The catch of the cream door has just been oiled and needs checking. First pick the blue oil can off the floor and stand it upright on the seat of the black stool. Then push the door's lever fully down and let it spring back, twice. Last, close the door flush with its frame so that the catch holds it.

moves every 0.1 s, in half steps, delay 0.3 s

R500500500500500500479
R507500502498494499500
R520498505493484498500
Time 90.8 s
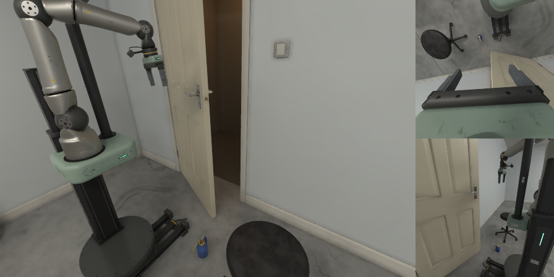C525 R439533484509600500433507574110e354459443

R529496507489476497500
R535498510486470495500
R537500509486466495500
R539500509484466496500
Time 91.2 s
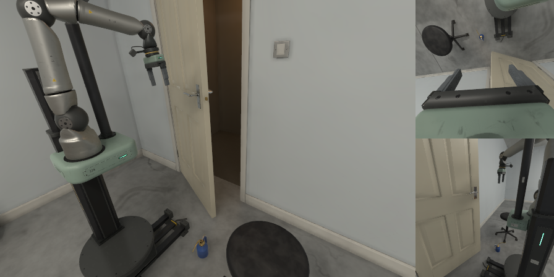C525 R442533484511599497428510568110e357459443

R537504509484468494500
R535508510484466494500
R533512508484466496500
R533516506484468496500
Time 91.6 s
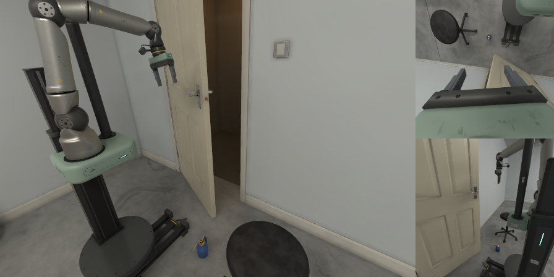C525 R450533486516598489413519546089e365459445

R533522506484468494500
R531526507486466493500
R526532506484466496500
R524536504484468496500
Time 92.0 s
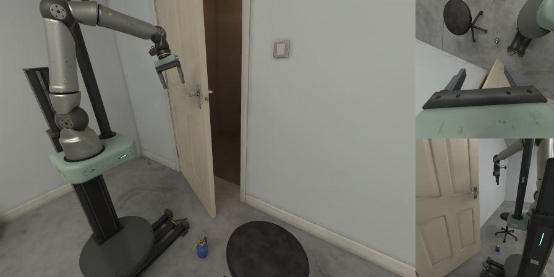C525 R458536488523596482406527520089e372461446

R524542504484468494500
R523548500484468494500
R518558499483466496500
R516564500482466494500
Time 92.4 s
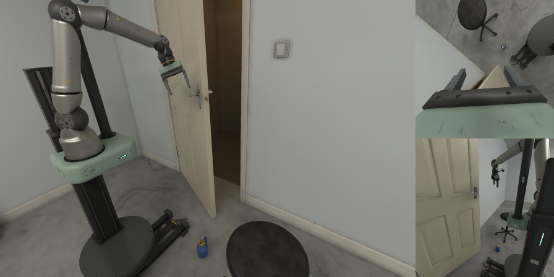C525 R464543489532592478405531491089e377462448

R512574499482468494500
R507584496482470494500
R505594495482470494500
R500602494483470496500
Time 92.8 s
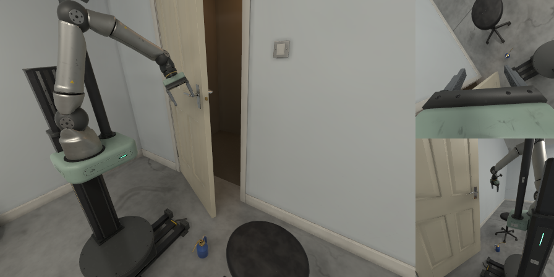C525 R468557489542587475412531463089e383464450

R496606491484474496500
R491606490486476495500
R489604488486478495500
R486604487486480495500
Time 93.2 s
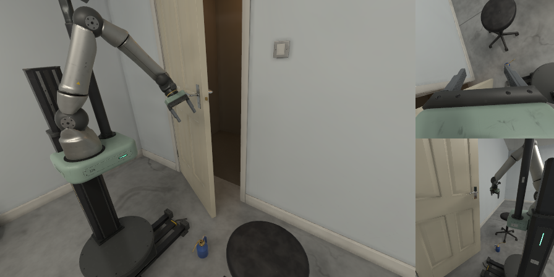C525 R469579488550582473425527440089e392468455

R484604487489482497500
R482604488489484497500
R482604488489486497500
R478604487489488497500
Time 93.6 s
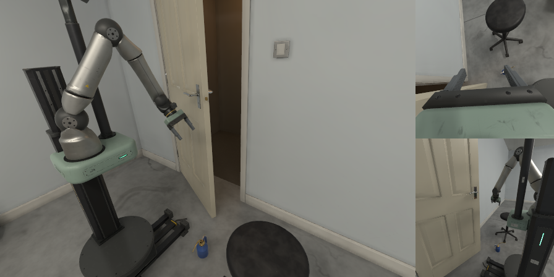C525 R466603485557578474436522426089e404477464

R478604485491490496500
R478604485491488496500
R478604487491488496500
R478602485491490496500e539608546
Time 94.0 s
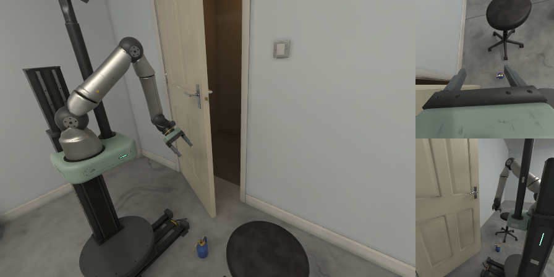C525 R461626482562574473445517418089e418493474

R478602485491490496500e530612544
R476604486491490498500e523616540
R476604486491490498500
R478602487491490496500
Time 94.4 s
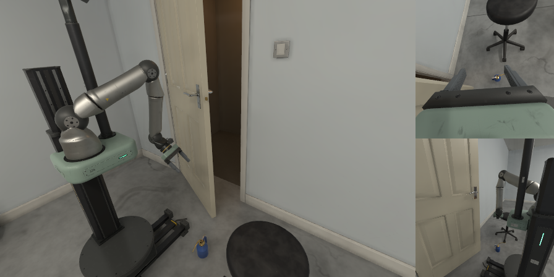C525 R457649479566570473452512413089e429516484

R478604485491490496500
R476604486491488498500
R476600488493490498500
R478594487493490498500
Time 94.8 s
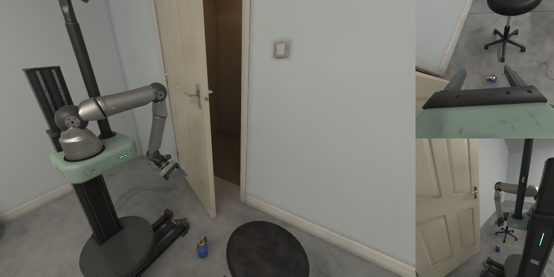C525 R452673476570567474459507409089e433543492

R481578488493492498500
R488554493496494499500
R493530496498496500500
R498510499
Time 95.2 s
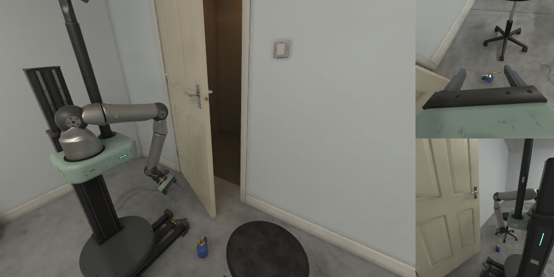C525 R447695473573564475467502406089e430569496

R498502500
hold
R500500500
R500502500
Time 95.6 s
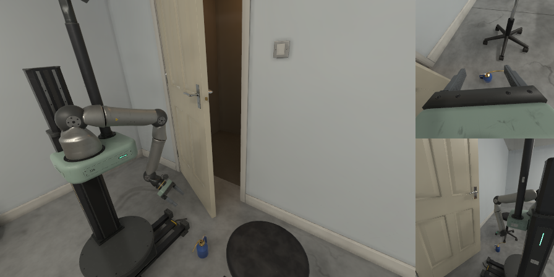C525 R445701472574563476469500405089e427577496

R500508500e499508502
R500516500e499516502
R500522500e500524500
R500530500e500530500
R500538500e500538500
R500544500e500544500
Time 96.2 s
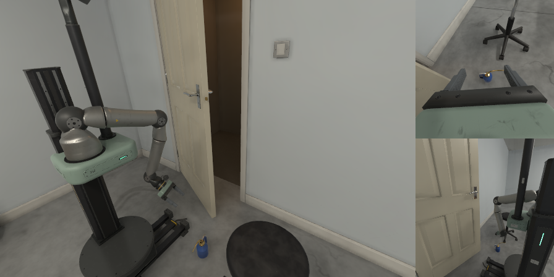C525 R445703472574563476469500405089e427579497

R500550500e498550499
R500546500e498546499
R500536500e500538500
R500538500e500538500
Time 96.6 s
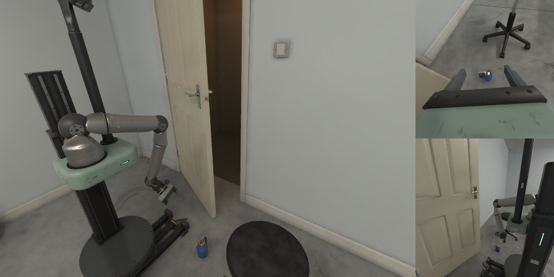C525 R445711472574563476469500405089e427588496

R500538500e500538500
R500538500e500538500
R500536500e500538500
R500536500e500536500
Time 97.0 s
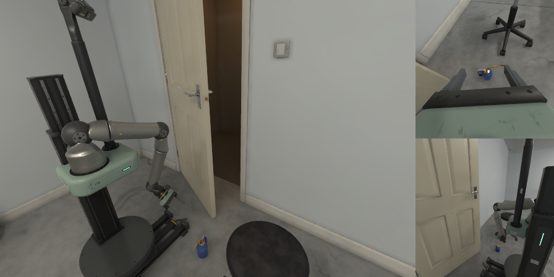C525 R445721472574563476469500405089e427597496

R500536500e500536500
R500536500e500536500
R500536500e500536500
R500536500e500538500
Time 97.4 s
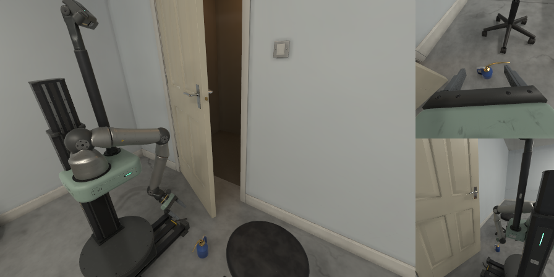C525 R445729472574563476469500405089e427605496

R500538500e500538500
R500536500e500538500
R500536500e500538500
R500540500e500540500
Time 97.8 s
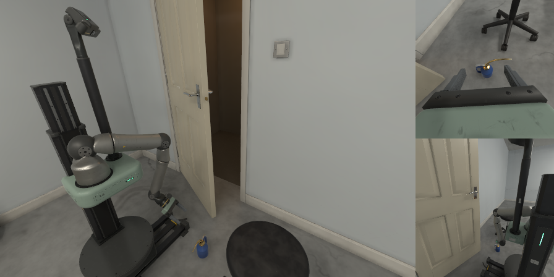C525 R445737472574563476469500405089e427614496

R500540500e500540500
R500540500e500542500
R500542502e500542500
R500542500e500542500
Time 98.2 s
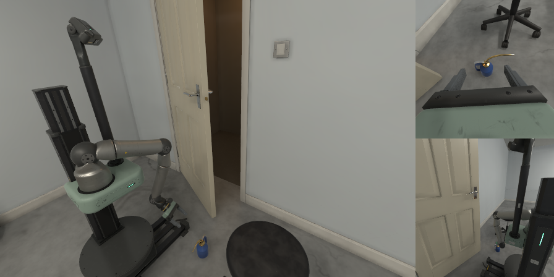C525 R445746472574563476469500405089e427622496

R500540500e500542500
R500540500e500540500
R500538500e500540500
R500542500e500542500
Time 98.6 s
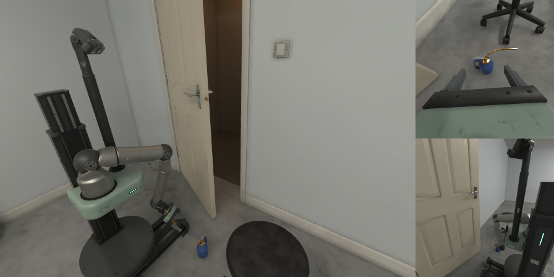C525 R445755472574563476469500405089e427632496

R500542500e500542500
R500540500e500540500
R500540500e500540500
R500540500e500542500
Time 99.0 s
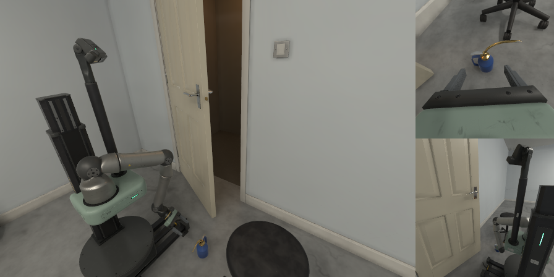C525 R445764472574563476469500405089e427641496

R500536500e500538500
R500530500e502530501
R500522500e502524501
R500514500
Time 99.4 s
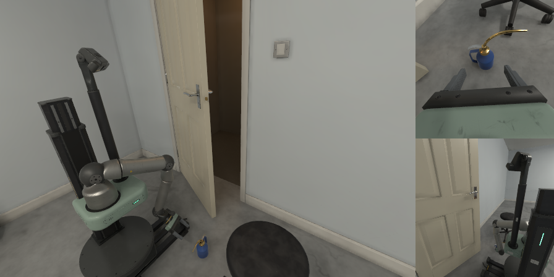C525 R445774472574563476469500405089e427650496

hold
hold
hold
hold
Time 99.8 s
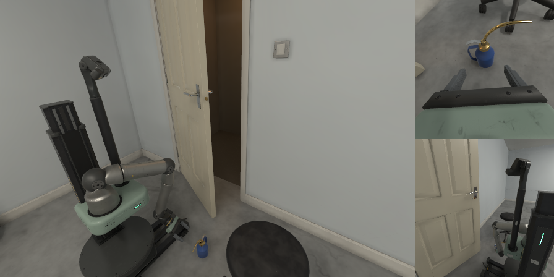C525 R445778472574563476469500405089e427655497

hold
Re515504480
Re530506457
Re534510446
Re531512445
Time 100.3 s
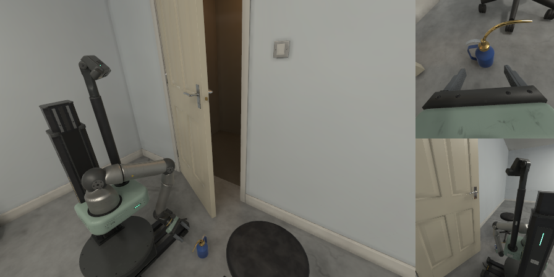C525 R445779472574563476469500405089e427655497

R502502500e527516446
R519516493e520516456
R540534488e509524469
R555548482
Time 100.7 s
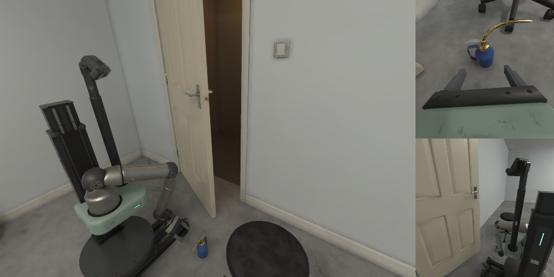C525 R445779472574563476469500405089e434657486

R562552478500498500500
R562552478
R557550481
R553546482
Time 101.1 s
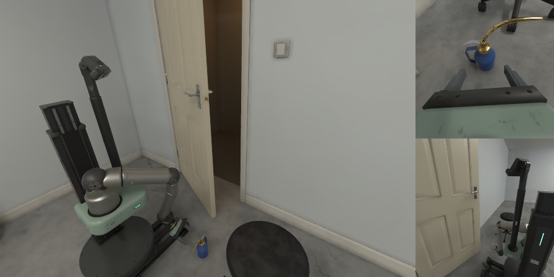C525 R453785469574563476469500405089e436662478

R550542485e497536466
R542534487e502532452
R531526490e502528452
R517516496e500518469
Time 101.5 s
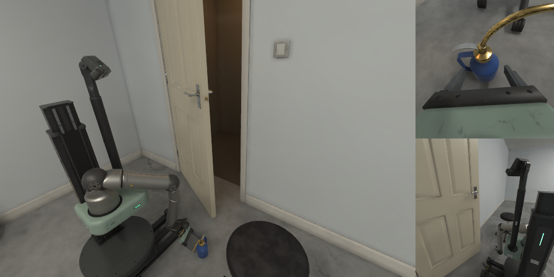C525 R466797465574563476469500405089e435670473

R505506497
hold
hold
R500500502500500500460
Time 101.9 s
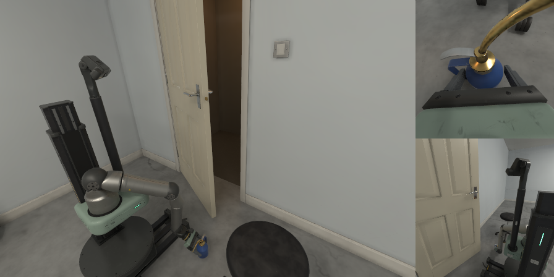C525 R473803463574563476469500405089e435676464

R500500502500500500460
R500500500500500500460
R500500500500500500490
R500500500500500500490
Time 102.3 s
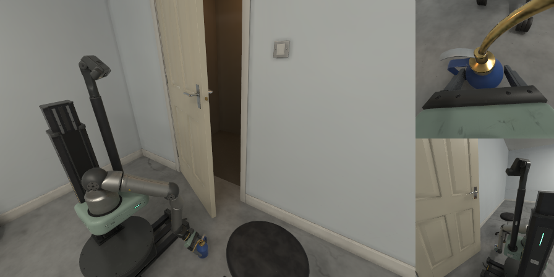C525 R474803463574563476469500405078e436676464

R500500500500500500490
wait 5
R500494500
R500484500e500486500
R502472500e498474499
R500464500e498466500
R498458500e500460502
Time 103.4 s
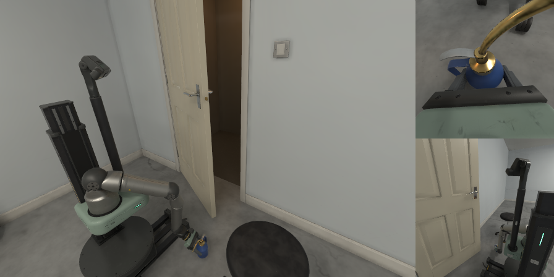C525 R474802463574563476469500405076e436676464

R500450500e504452501
R500446500e506448500
R500452500e502454501
R500456500e500458500
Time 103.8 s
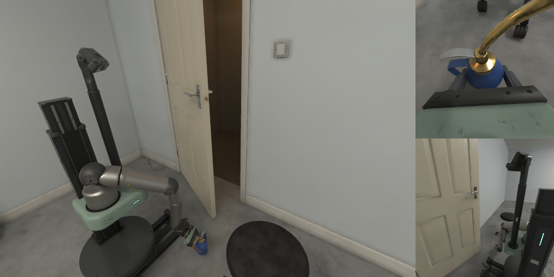C525 R474793463574563476469500405076e436668464

R500458500e500460500
R500458500e500460502
R500460500e499462502
R498458500e498460500
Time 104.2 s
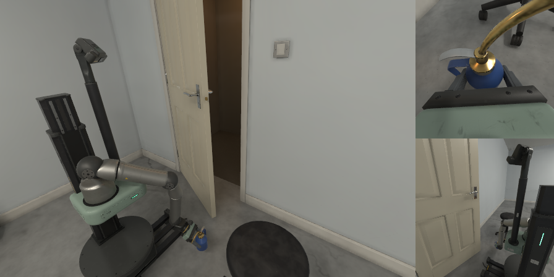C525 R474783462574563476469500405076e436657464

R498456500e500458500
R500456500e500458500
R500454500e500456500
R500454500e500456500
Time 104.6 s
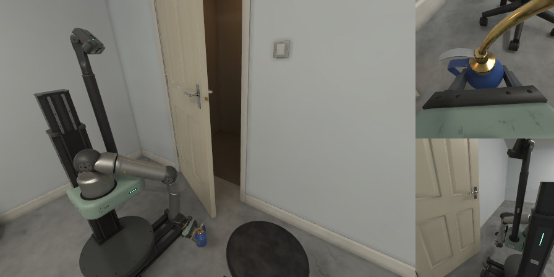C525 R473773463574563476469500405076e436648464

R500456500e500458500
R500458500e500460500
R500458500e500460500
R500458500e500460500
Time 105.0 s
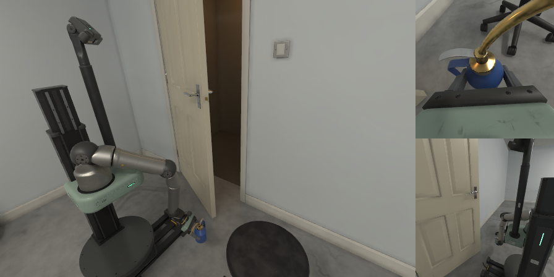C525 R474764463574563476469500405076e436638464

R500460500e498460500
R500456500e500458502
R500456500e500458502
R500458500e500460500
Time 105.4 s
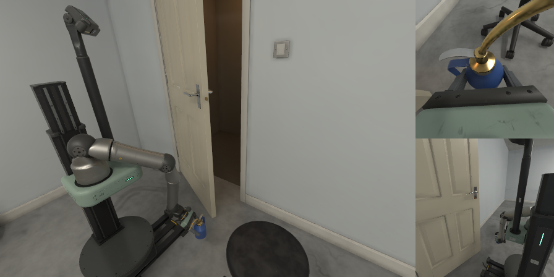C525 R474754462574563476469500405076e436629464

R498458500e500460500
R500458500e500460500
R500466500e496468501
R500476500e494478500
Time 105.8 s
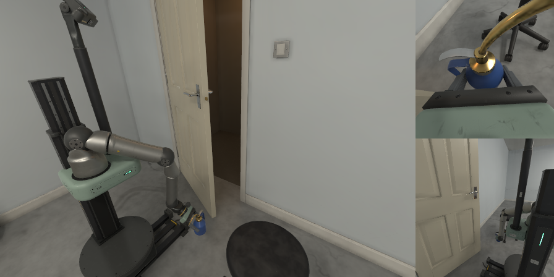C525 R474745462574563476469500405076e436620464

R498484500e496490501
hold
hold
hold
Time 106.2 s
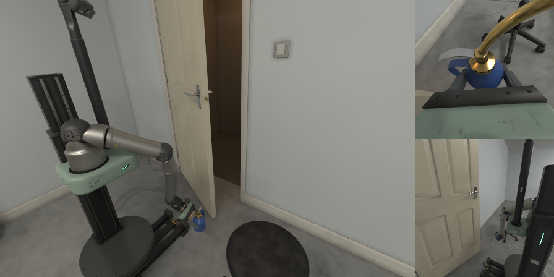C525 R474739462574563476469500405076e436613464

hold
R502492500
R507468496e510470522
R518442489e521440526
R538426478
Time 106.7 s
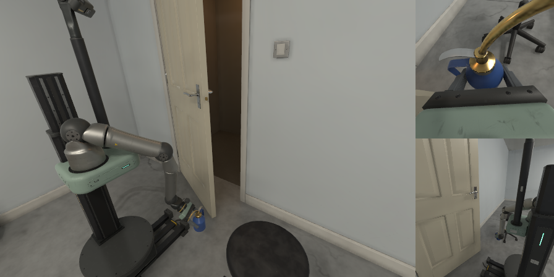C525 R473738462574563476469500405076e435612464

R553420466
R560418462500500498500
R562418461
R563418463
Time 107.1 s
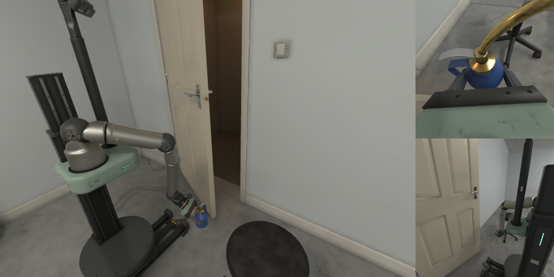C525 R479726459574563476469500405076e440601466

R561420464
R560420462
R560418462
R560418462
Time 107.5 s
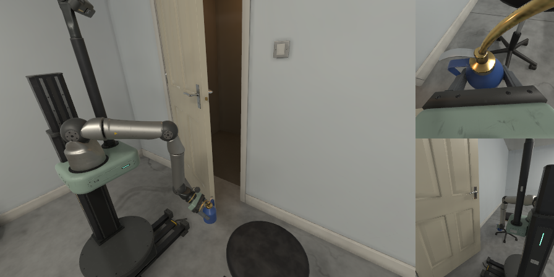C525 R493708451574563477470500405076e446583461

R559420464
R561420464e501434463
R562420461e499436455
R561422456
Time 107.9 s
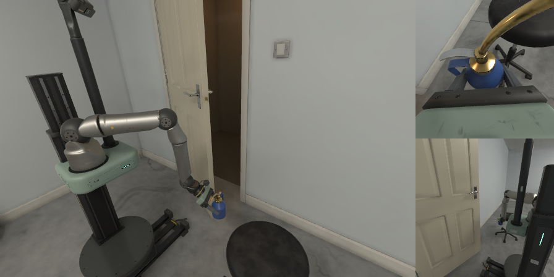C525 R507690442574563476470500405076e449566455

R562426451
R561436441
R559446431
R556460422
